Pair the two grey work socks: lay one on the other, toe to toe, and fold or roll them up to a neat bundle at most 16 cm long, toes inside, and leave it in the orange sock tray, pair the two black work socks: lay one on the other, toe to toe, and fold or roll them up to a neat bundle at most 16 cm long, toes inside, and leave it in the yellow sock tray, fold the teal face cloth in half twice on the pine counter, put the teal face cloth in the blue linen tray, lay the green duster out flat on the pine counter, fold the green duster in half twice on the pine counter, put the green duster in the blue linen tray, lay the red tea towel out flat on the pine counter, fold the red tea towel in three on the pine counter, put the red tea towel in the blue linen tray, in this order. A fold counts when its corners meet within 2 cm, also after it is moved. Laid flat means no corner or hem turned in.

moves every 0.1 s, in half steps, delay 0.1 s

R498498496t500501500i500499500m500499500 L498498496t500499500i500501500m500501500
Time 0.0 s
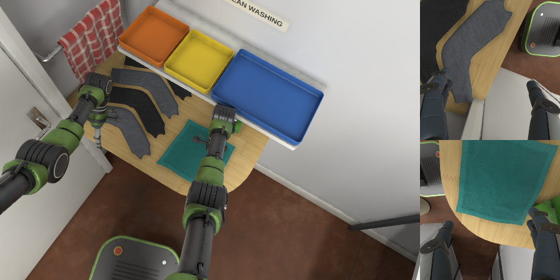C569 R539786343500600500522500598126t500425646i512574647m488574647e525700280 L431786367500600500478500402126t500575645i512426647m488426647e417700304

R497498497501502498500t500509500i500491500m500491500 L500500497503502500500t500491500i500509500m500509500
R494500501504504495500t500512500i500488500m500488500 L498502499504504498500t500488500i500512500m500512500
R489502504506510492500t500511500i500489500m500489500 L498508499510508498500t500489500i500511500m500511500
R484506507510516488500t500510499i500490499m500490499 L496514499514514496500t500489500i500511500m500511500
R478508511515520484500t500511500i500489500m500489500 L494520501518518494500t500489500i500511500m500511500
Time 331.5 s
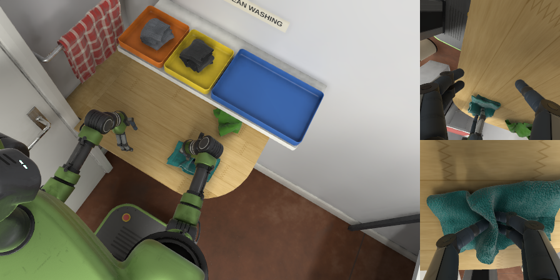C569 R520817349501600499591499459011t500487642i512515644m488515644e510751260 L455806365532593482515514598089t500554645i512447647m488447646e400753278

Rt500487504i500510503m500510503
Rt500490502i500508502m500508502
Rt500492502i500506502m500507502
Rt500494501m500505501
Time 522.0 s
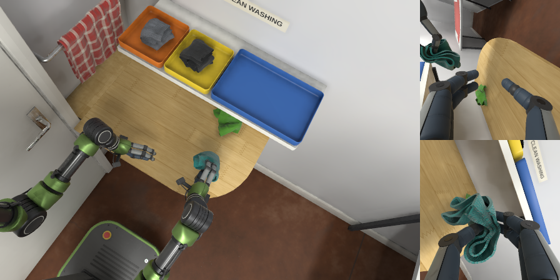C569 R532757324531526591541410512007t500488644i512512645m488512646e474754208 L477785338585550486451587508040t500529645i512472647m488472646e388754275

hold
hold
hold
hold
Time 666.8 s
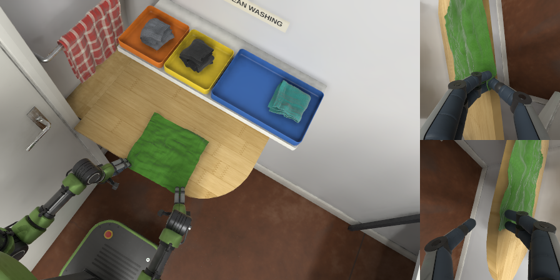C569 R509825308500562579499421562050t500466646i512533646m488533647e472777197 L450820338560561551454579460000t500504646i512495647m488495648e369776251

R493500484 L496496492
R494500485 L496498492
R496498489
R498492493
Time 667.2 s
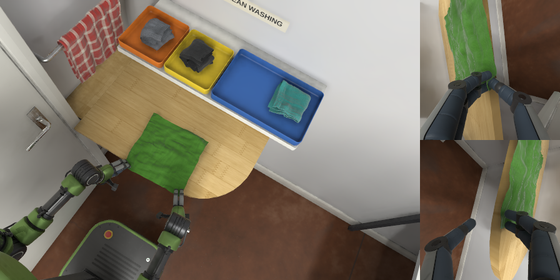C569 R508826306500562579499421562050t500466646i512533646m488533647e471776195 L450819337560561551454579460000t500504646i512495647m488495648e369776250

R498488499
R499482502 L498498499
R498482506
R497484516
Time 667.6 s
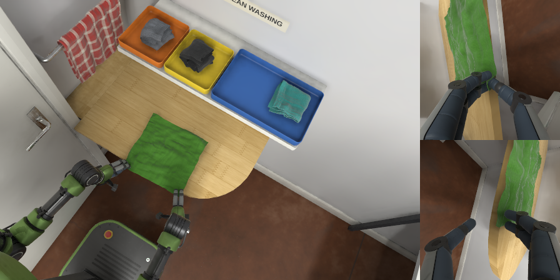C569 R508823306500562579499421562050t500466646i512533646m488533647e471776195 L449819337560561551454579460000t500504646i512495647m488495648e368776250

R495486525
R496488530
R496490530
R495492525
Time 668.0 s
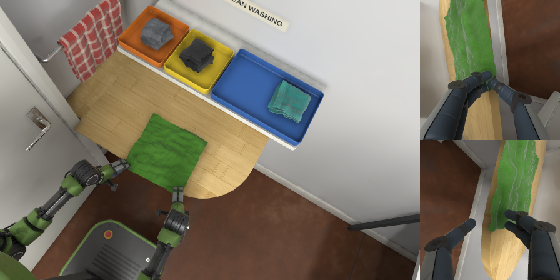C569 R507822310500562579499421562050t500466646i512533646m488533647e473777198 L449819337560561551454579460000t500504646i512495647m488495648e368776250

R498494519
hold
hold
hold
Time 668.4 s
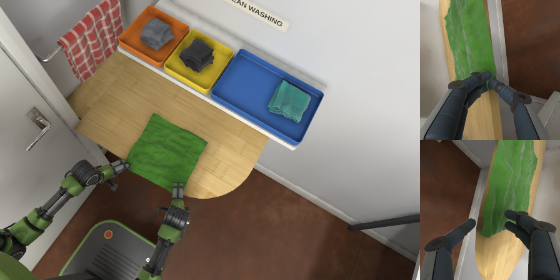C569 R507821312500562579499421562050t500466646i512533646m488533647e474778200 L449819337560561551454579460000t500504646i512495647m488495648e368776250

hold
R498490499
R498482499t500502500i500497500m500497500
R498476496t500505499
R499476494t500502500
R501478493t500505499i500496499m500496499
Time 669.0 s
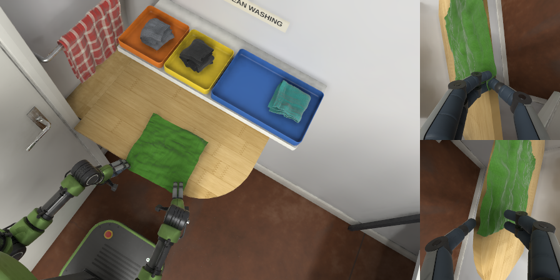C569 R507819312500562579499421562047t500468645i512532646m488532647e474778200 L449819337560561551454579460000t500504646i512495647m488495648e368776250

R501480496t500502500i500497500m500497500
R499488494t500503500m500497500
R499496494i500498501
R499500494t500502500i500498500m500498500
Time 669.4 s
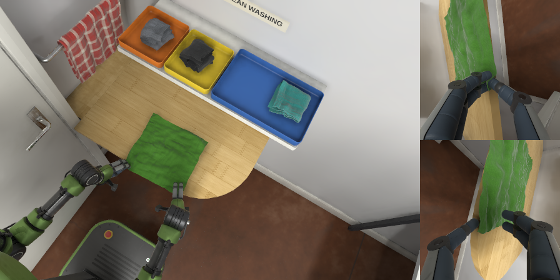C569 R507816312499562579499421562039t500472645i512528646m488528646e474778199 L449819337560561551454579460000t500504646i512495647m488495648e368776250

R499504494t500507499i500494499m500494499
R499504494t500500501i500499500m500499500
R499504494t500504499i500496499m500496499
R499504494t500502501i500498501m500498501
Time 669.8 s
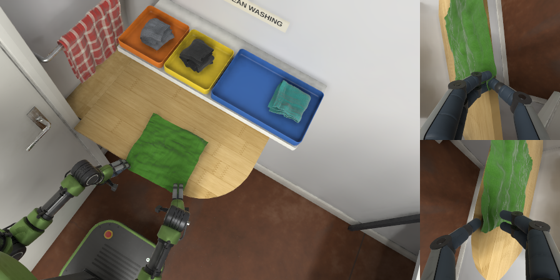C569 R507816311499562579499421562032t500476645i512525646m488525646e474777199 L449819337560561551454579460000t500504646i512495647m488495648e368776250

R499504494t500503499i500499500m500499500
R499506494t500507498i500495499m500495499
R499506494t500504500i500495500m500495500
R499506494
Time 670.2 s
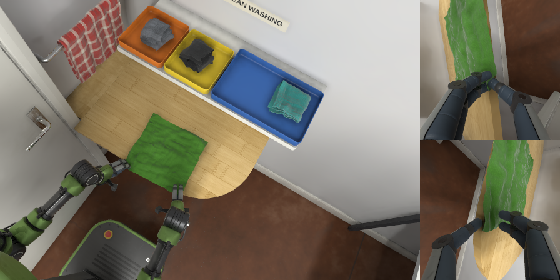C569 R507817310499562579499421562024t500481644i512522646m488521646e473777198 L449819337560561551454579460000t500504646i512495647m488495648e368776250

R499504494t500501502i500497501m500497501
R499504494t500503501i500496501m500496501
R499504494t500504500i500495500m500495500
R501506493t500505500i500495500m500495500
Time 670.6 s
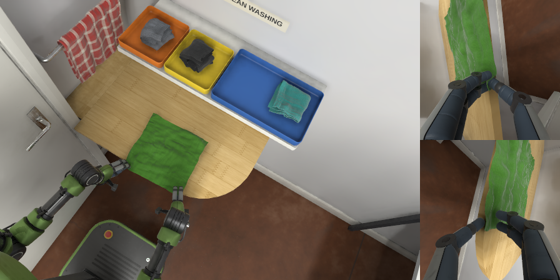C569 R507818310499562579499421562018t500482646i512518647m488518647e473777198 L449819337560561551454579460000t500504646i512495647m488495648e368776250

R499506492t500505500i500494500m500494500
R499506492t500505500i500495500m500495500
R498506493t500505500i500494500m500494500
Rt500505500i500494500m500494500
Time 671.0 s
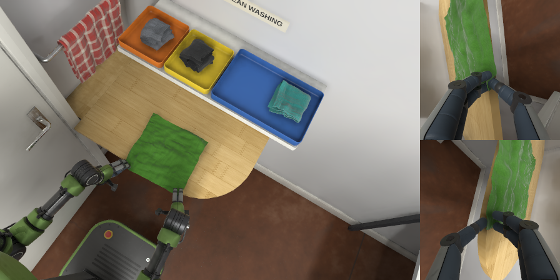C569 R507819309499562579499421562006t500488646i512512647m488511647e473777197 L449819337560561551454579460000t500504646i512495647m488495648e368776250

Rt500505500i500494500m500494500
Rt500505500i500494500m500494500
R500500497t500506499i500494499m500493499
Rt500504498i500497498m500496498
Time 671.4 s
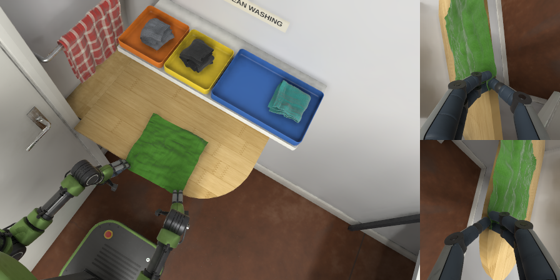C569 R507820308500562579499421562000t500492647i512505648m488507648e473777196 L449819337560561551454579460000t500504646i512495647m488495648e368776250

Rt500511495i500492496m500490495
Rt500517492i500487494m500485493
Rt500518491i500485494m500484493
R500500500
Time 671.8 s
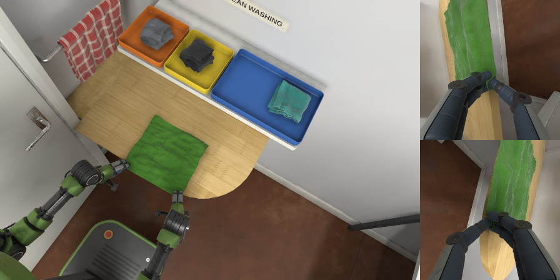C569 R507820308500562579499421562000t500495646i512504647m488504647e472777196 L449819337560561551454579460000t500504646i512495647m488495648e368776250

Ri500486493
hold
R500496500 L500498500
R500490500503500500500 L500490500501502498500
R502478501506500499500 L500480503504502498500
R502464501508500499500 L503466505505504497500
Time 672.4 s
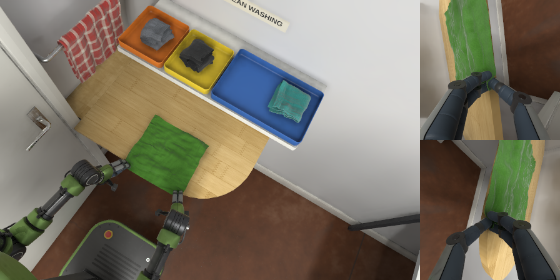C569 R507819308500561579499421561000t500495646i512504647m488504647e472777196 L449819337561561551454579460000t500504646i512495647m488495648e368776250

R502450504510500500500 L504454508506504492500
R504438508513500500500 L506442512508504491500
R507432511513500500500 L507434516509504489500
R510428513513500500500 L510430519509502489500
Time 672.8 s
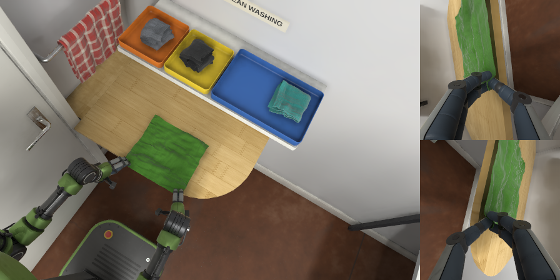C569 R508810309500556583499417556000t500495646i512504647m488504647e472777196 L450810339564556552456583464000t500504646i512495647m488495648e369776250

R510426516513502500500 L511428522509504489500
R512426517513502500500 L512426523509504489500
R512428517513502500500 L514426524509504489500
R513428519516500500500 L514426524509502489500
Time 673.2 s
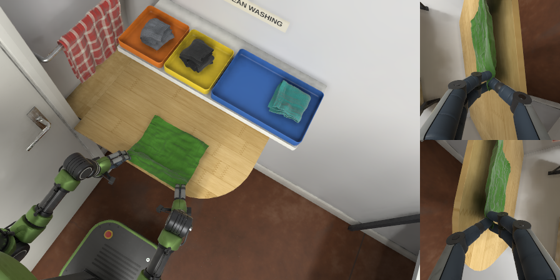C569 R510799312500551586500414551000t500495646i512504647m488504647e472777198 L452799343568550553460587469000t500504647i512495647m488495648e371776251

R515428520516500500500 L514428524509502489500
R514428521516500500500 L514426524509502489500
R515428520514502499500 L512426523509504489500
R513428519513502500500 L514426521509504489500
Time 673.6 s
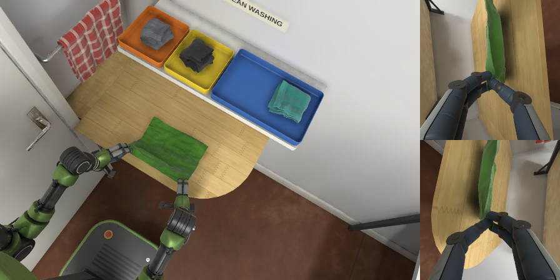C569 R512789315500544590500410544000t500495646i512504647m488504647e473778201 L455789346571545554464589473000t500504647i512495647m488495648e374777254

R515426517514502499500 L514424521509502489500
R517422517516502500500 L516422521509502489500
R520418516516502500500 L520418519509502489500
R524416515516502500500 L522416518507502488500
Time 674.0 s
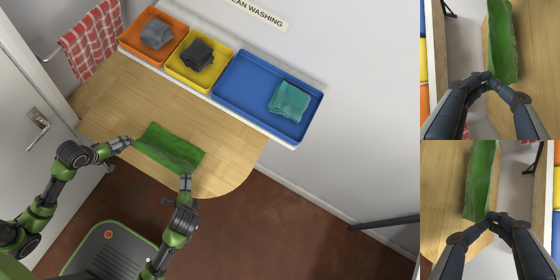C569 R515776319502537593500407537000t500495646i512504647m488503647e476779207 L457776350575537555470593478000t500504647i512495647m488495648e378778260

R527414514516504500500 L526414516509502486500
R530414511514504499500 L529414516509500486500
R531414510514504499500 L531416512510500488500
R532420508514502499500 L534418509509500489500
